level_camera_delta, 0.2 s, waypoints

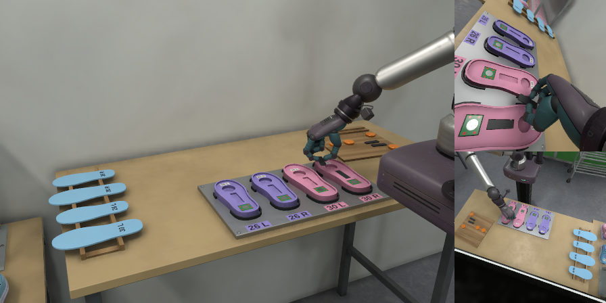R 260 502 1089, 0 100 0, -100 0 -2, 4, tips 18 33 107, 19 59 108, 6 44 64, -10 42 57, -22 41 52. Base. Camera 555, 0 40 92, 100 1 0

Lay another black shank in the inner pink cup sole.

R468503451500468500496t500503498i501496498m500500500r500500500l501500500 B500500500
